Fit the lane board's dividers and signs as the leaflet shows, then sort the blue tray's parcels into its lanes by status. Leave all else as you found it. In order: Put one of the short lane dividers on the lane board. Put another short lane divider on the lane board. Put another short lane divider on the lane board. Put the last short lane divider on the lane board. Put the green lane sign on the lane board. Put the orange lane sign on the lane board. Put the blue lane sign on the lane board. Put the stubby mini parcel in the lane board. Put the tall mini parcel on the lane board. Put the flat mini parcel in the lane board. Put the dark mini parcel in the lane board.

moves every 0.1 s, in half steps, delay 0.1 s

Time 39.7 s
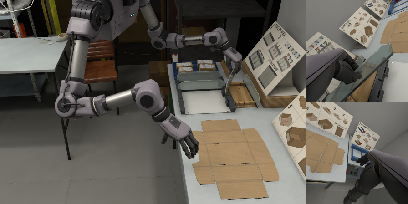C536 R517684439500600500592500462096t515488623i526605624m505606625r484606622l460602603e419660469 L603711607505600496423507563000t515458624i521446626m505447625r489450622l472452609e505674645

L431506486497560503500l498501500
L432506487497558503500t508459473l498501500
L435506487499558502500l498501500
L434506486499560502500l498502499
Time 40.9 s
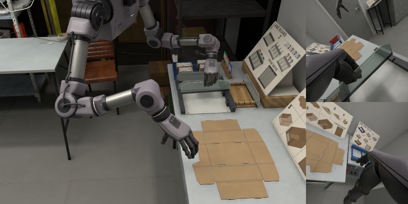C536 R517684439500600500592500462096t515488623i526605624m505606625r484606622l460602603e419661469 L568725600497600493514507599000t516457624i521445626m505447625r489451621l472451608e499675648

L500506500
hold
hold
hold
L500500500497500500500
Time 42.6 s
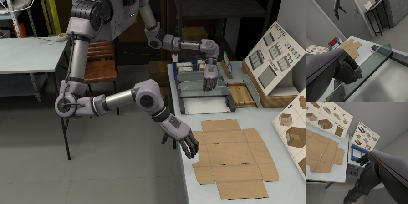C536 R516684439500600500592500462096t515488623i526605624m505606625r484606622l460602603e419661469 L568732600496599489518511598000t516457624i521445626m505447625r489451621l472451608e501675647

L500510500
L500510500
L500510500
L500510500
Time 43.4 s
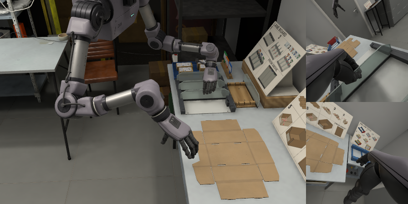C536 R517684439500600500592500462096t515488623i526605624m505606625r484606622l460602603e419661469 L568737600496599489518511598000t516457624i521445626m505447625r489451621l472451608e501676645

L500508500
L500500500
hold
L500500500
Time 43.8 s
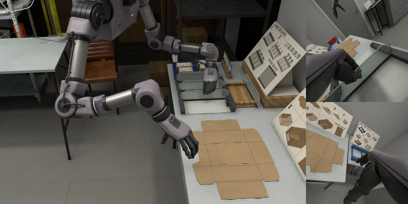C536 R517684439500600500592500462096t515488623i526605624m505606625r484606622l460602603e419661469 L568737600496599489518511598000t516457624i521445626m505447625r489450621l472451608e501676645

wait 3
Lt504467482i498524489m500506497
L500500500500498500500t501487495i499509497m500503499r500502499
L500500500500496500500t500501500i500499500m500499500r500499500
L500500500500494500500l500499500
L500500500500492500500i500499500m500499500r500499500l500498500
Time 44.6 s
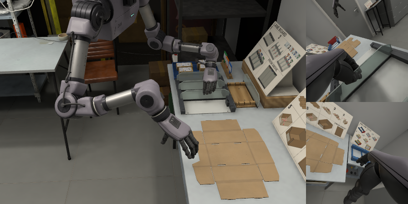C536 R517684439500600500592500462096t515488623i526605624m505606625r484606622l460602603e419661469 L568737600496599489516511598000t516460624i521444627m505446625r489449622l472451608e500676646

L500500500500492500500t500500499i500499500m500499500r500499500
L500498500500492500500t500501499i500498499m500497499r500498500l499497500
L500490500500490500500t500506499i501495499m500494499r499494500l498492500
L500472500500492500500t500508500m500493500r499491500
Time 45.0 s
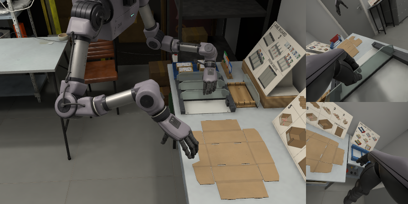C536 R517684439500600500592500462096t515488623i526605624m505606625r484606622l460602603e419660469 L568736599497599489509511599003t516461624i521442626m505444625r489447622l471448608e498676647

L503456503500492500500t499506501m500496501l498492501
L519448506500484500500t499502501m500499501l499495501
L536448507500474500500i500501500
L558466510500460500500
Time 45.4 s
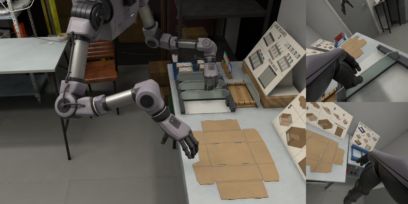C536 R517684439500600500592500462096t515488623i526605624m505606625r484606622l460602603e419660469 L571727600498599489499511599015t515468624i522438626m505439625r488439622l469439609e498674652

L575486511500448500500
L583494513502442501500
L585496514503442500500
L585498514501440498500
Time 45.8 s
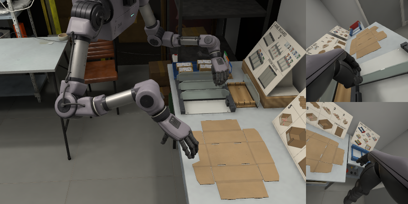C536 R517684439500600500592500462096t515488623i526605624m505606625r484606622l460602603e419661469 L587723603501599490461510591014t515467624i522439626m505439625r488439622l469438609e502674650

L588498514501438498500
L588498514504440498500
L588498514504440498500
L586496513503438500500
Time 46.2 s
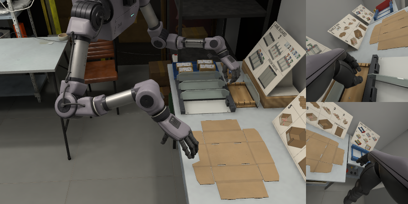C536 R517684439500600500592500462096t515488623i526605624m505606625r484606622l460602603e419661469 L606722606505600492424509565014t515467624i522439626m505439625r488439622l469438609e509674641

L586496513503440500500
L586498513504440498500
L586500513504440498500
L576506509504448498500
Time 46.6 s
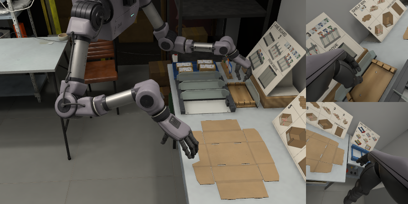C536 R517684439500600500592500462096t515488623i526605624m505606625r484606622l460602603e419661469 L626722610507600496403508524014t515467624i522439626m505439625r488439622l469438609e521669628

L560514506504458498500
L537524505503472500500
L516528500503488500500
L504520501
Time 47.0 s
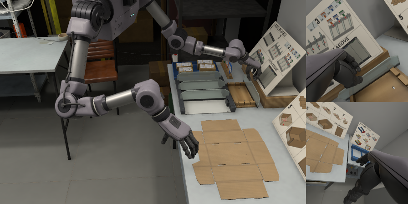C536 R517684439500600500592500462096t515488623i526605624m505606625r484606622l460602603e419661469 L637725612507600499400507498014t515467624i522439626m505439625r488439622l469438609e530663620

L501510498501498498500
hold
L500502500
hold
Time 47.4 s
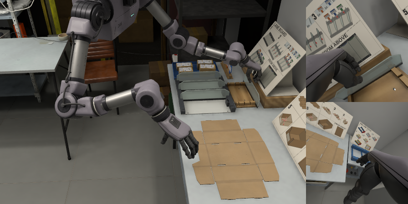C536 R517684439500600500592500462096t515488623i526605624m505606625r484606622l460602603e419661469 L637727611508600500400508497014t515467624i522439626m505439625r488439622l469438609e531663619

hold
hold
L498508499
L497518500
L493524499
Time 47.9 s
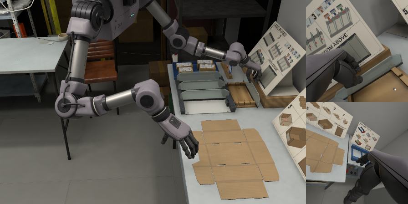C536 R517684439500600500592500462096t515488623i526605624m505606625r484606622l460602603e419661469 L637729612508600500400508497014t515467624i522439626m505439625r488439622l469438609e531662619

L488522498
L488522498
L493520499
L497518500
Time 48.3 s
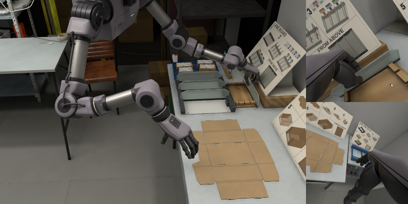C536 R517684439500600500592500462096t515488623i526605624m505606625r484606622l460602603e419661469 L635734611508600500400508497014t515467624i522439626m505439625r488439622l469438609e530663618

L500516500
L500510500
hold
hold
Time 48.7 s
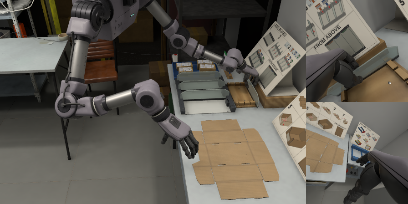C536 R517684439500600500592500462096t515488623i526605624m505606625r484606622l460602603e419661469 L635736611508600500400508497014t515467624i522439626m505439625r488439622l469438609e531662618

L500500500500502500500t500498500i500503500m500502500r500502500l500502500
L500500500500504500500t500495500i499506500m500505500r501506500l501505500
L502500501500506500500t500495500i499506500m500505500
L502500501500508500500t500495500i499507500m500505500r501506500l501505500
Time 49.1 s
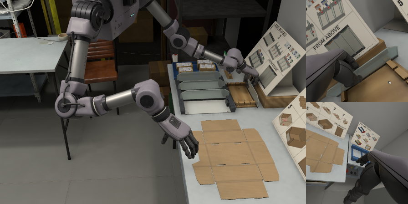C536 R517684439500600500592500462096t515488623i526605624m505606625r484606622l460602603e419661469 L635736611508600500400508499007t515464624i521443626m505442626r488442622l470442609e531662618

L502500501500508500500t500495500i500502499m500506500r501506500l501505500
L500500500500508500500t500495500m500505500
L500502500500508500500t501492497i499509497m500502498r500504499l501504500
L500500500500508500500t503476489i498518494m500506496r500505498l501505500
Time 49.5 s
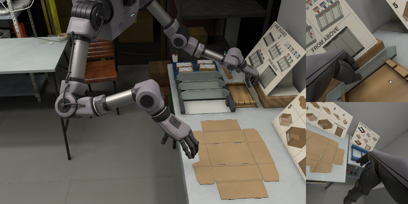C536 R517684439500600500592500462096t515488623i526605624m505606625r484606622l460602603e419661469 L635736611508600500400508505000t515461625i521445626m505447626r489448622l471447609e532662619

L500494500500508500500t506462478i498526489m500510494r500506497
L500484500t507458474i498528486m500511494r500506497
L499466502i498529485m500511494
L496448502t507459474
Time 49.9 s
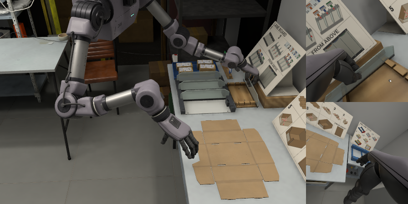C536 R517684439500600500592500462096t515488623i526605624m505606625r484606622l460602603e419660469 L635732611509600499401509509000t515459624i521447626m505448625r489450621l472451610e530663621

L489432501
L483422499l500503499
L481426497
L486444498
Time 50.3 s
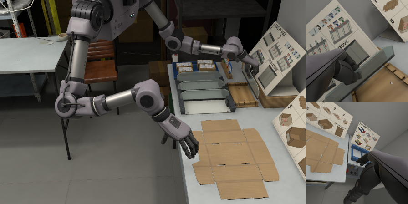C536 R517684439500600500592500462096t515488623i526605624m505606625r484606622l460602603e419660469 L632719611509600499401509509000t515459624i521447626m505448625r489450621l472452609e525667624

L493468499
hold
hold
hold
hold
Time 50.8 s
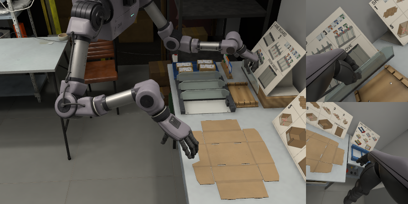C536 R517684439500600500592500462096t515488623i526605624m505606625r484606622l460602603e419660469 L631713611508600499401508509000t515459624i521447626m505448625r489450621l472452609e523668626

L488498492499510502500
L472496484499522502500
L451496474502536501500
L435494463500548503500
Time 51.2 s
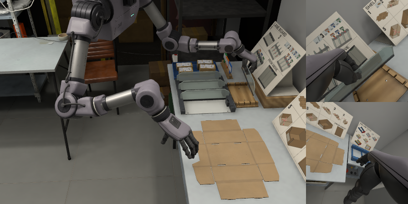C536 R517684439500600500592500462096t515488623i526605624m505606625r484606622l460602603e419661469 L625712608508600498403508525000t515459624i521447626m505448625r489450621l472452609e518671629

L424494454497556503500
L422496452497558503500
L422498452497558503500
L422500452497560503500
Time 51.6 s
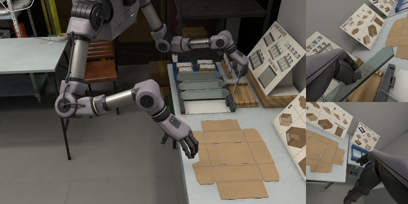C536 R517684439500600500592500462096t515488623i526605624m505606625r484606622l460602603e419660469 L608711598505600495422507562000t515459624i521447626m505448625r489450621l472452609e510674633

L421504451499560504500m500510495r500504499l500502499
L420508453499560504500
L422508452497558503500
L421508451497558503500
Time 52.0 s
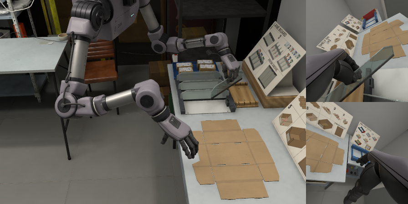C536 R517684439500600500592500462096t515488623i526605624m505606625r484606622l460602603e419661469 L593712589501600494452506588000t515459624i521447626m505448625r489450622l472452609e506676633

L421506451499558504500
L422508452499558504500
L430516456499554504500
L442526464499544504500
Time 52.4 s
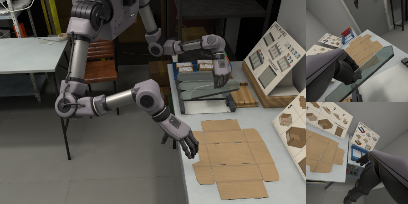C536 R517684439500600500592500462096t515488623i526605624m505606625r484606622l460602603e419661469 L574715577497600494498506600000t515459624i521447626m505448625r489450622l472452609e501678625

L463540476500528503500
L481554489500514503500
L494548495
L500532500i498530484r500505498l499501500
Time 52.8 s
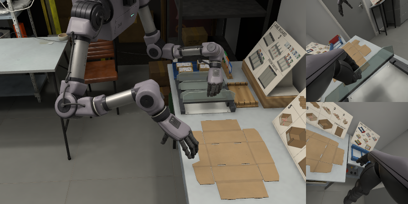C536 R517684439500600500592500462096t515488623i526605624m505606625r484606622l460602603e419661469 L568725574494600494511506599000t515459624i521447626m505448625r489450622l472452609e500678621

L502514501
L500506500m500509495l499502499
hold
hold
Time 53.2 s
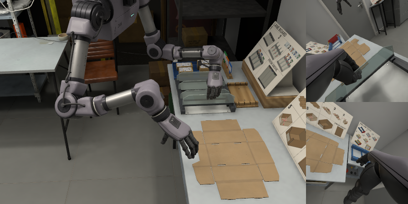C536 R517684439500600500592500462096t515488623i526605624m505606625r484606622l460602603e419661469 L568727574494600494511506599000t515459624i521447626m505448625r489451622l472452609e500678621

Ll499501500
Ll499501500
hold
Ll499502499
Ll499502499
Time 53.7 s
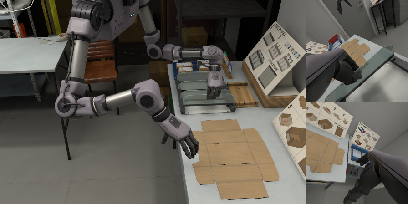C536 R517684439500600500592500462096t515488623i526605624m505606625r484606622l460602603e419661469 L568727574494600494511506599000t515459624i521447626m505448625r489451622l472452609e500678621

L499502502498502499500l499501500
L497504503497504497500l499501500
L497508503l499501500
L499510502l499502499
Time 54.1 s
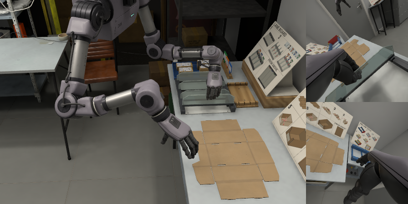C536 R517684439500600500592500462096t515488623i526605624m505606625r484606622l460602603e419661469 L568728574495600493513507599000t515459624i521447626m505448625r489451622l472452609e499678621

L500510500l499502499
L500510500l499502499
L503508500l499501500
L506508500l499500500
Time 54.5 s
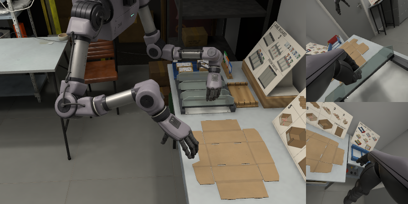C536 R517684439500600500592500462096t515488623i526605624m505606625r484606622l460602603e419661469 L568730574495600493513507599000t515459624i521447626m505448625r489451622l472452608e500678621

L504508501l499501500
L502510501l499501500
L500510500l499501500
L500510500r500506497l499502499
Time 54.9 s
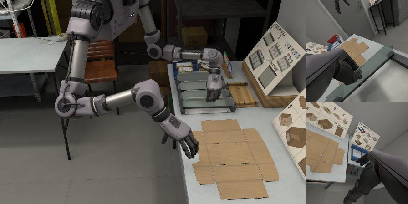C536 R517684439500600500592500462096t515488623i526605624m505606625r484606622l460602603e419661469 L569733574495600493513507599000t515459624i521447626m505448625r489451622l472452609e500678621

L498510499l499502499
L498510499l499501500
L500510500m500509496r500505498l499500500
L500510500l499501500
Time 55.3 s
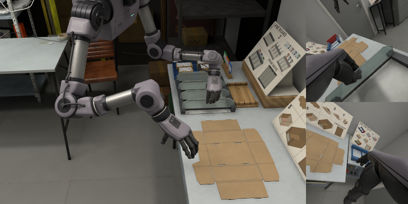C536 R517684439500600500592500462096t515488623i526605624m505606625r484606622l460602603e419661469 L568735574495600493513507599000t515459624i521447626m505448625r489451622l472452609e500678621

L500510500l499501500
L500510500l499501500
L500510500r500506497l499502499
L500508500l499502499
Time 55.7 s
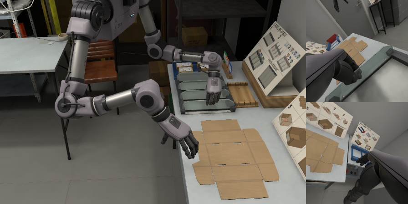C536 R517684439500600500592500462096t515488623i526605624m505606625r484606622l460602603e419660469 L568737574495600493513508599000t515459624i521447626m505448625r489451622l472452609e501678621

L500500500l499501500
Ll499500500
L500500500l499501500
Ll499501500
Ll499501500
Ll499502499
L499500502t505466481i498525488m500507496r500504498l499502499
Lt502486495i499510497m500503499r500502499l499500500
L500500500499498502500t500501500i500499500m500499500r500499500
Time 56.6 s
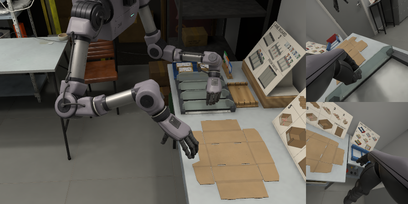C536 R517684439500600500592500462096t515488623i526605624m505606625r484606622l460602603e419661469 L568737574495600493513507599000t515459624i521447626m505448625r489451622l472452609e501678621

L500500500499496502500l500499500
L500500500500494500500i500498500m500499500r500499500l500498500
L500500500500492500500t500499499i500496501m500498500r500498500
L500500500500492500500t500500499i500495500m500497500r500497500l499497500
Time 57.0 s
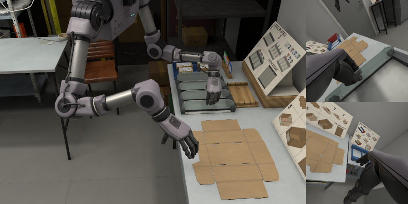C536 R517684439500600500592500462096t515488623i526605624m505606625r484606622l460602603e419661469 L568737574495600493509508599001t515463625i521447626m505447625r489450622l472451609e500678621

L499498502500492500500t500504499i501493498m500494500r499492500l499495500
L499492502500490500500t500507499i501486498m500492500r499491500l498491501
L500472500500492500500t500505500i501488499m500495500r499492500l499493500
L502452504500494500500t500502501i500497500l499493500
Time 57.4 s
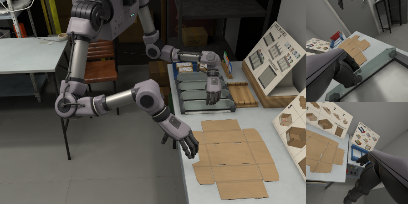C536 R517684439500600500592500462096t515488623i526605624m505606625r484606622l460602603e419661469 L568735574495600492503508600014t515467623i522437625m505440625r488441622l470444609e497679622

L509446521500490500500i500504500l499495500
L516450543500484500500
L525464569500476500500
L533482588500468500500
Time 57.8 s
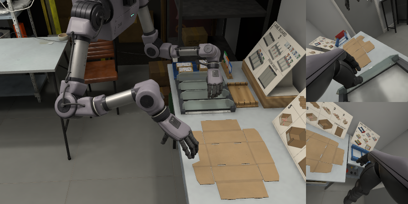C536 R517684439500600500592500462096t515488623i526605624m505606625r484606622l460602603e419660469 L571724581497600492493508599015t515468624i522438625m505439625r488438622l469438609e496679633

L535494598500464500500
L537498602501464498500
L538498603501464498500
L538496601500464500500
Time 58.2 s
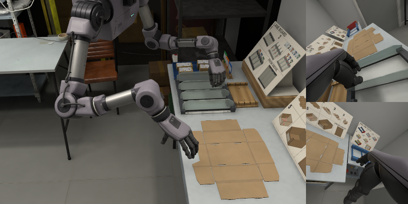C536 R517684439500600500592500462096t515488623i526605624m505606625r484606622l460602603e419660469 L579722603499600492466507594015t515468624i522438625m505439625r488438622l469438609e497673655

L538496603500462500500
L538498601501464498500
L538498603501462498500
L537498602501462498500
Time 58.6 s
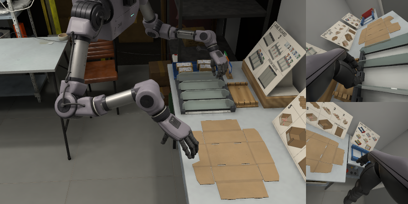C536 R517684439500600500592500462096t515488623i526605624m505606625r484606622l460602603e419660469 L588721625501600493441507581015t515468624i522438625m505439625r488438622l469438609e497664673

L537498602503464500500
L536498599503464500500
L539496602501462498500
L538498601501464498500
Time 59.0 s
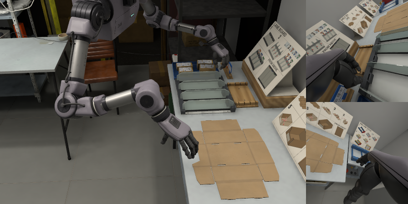C536 R517684439500600500592500462096t515488623i526605624m505606625r484606622l460602603e419660469 L596720648503600494421506561015t515468624i522438625m505439625r488438622l469438609e499655684

L538498601501464498500
L536498599501464498500
L537498602504462498500
L538496603504462498500
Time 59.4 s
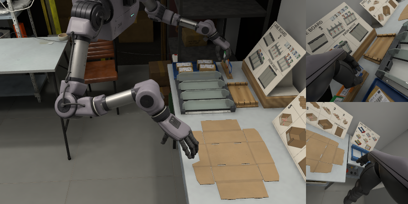C536 R517684439500600500592500462096t515488623i526605624m505606625r484606622l460602603e419660469 L605720671505600496407506537015t515468624i522438625m505439625r488438622l469438609e503649687

L538498601503464500500
L539498599503464500500
L536504591503466500500
L529512577503472500500
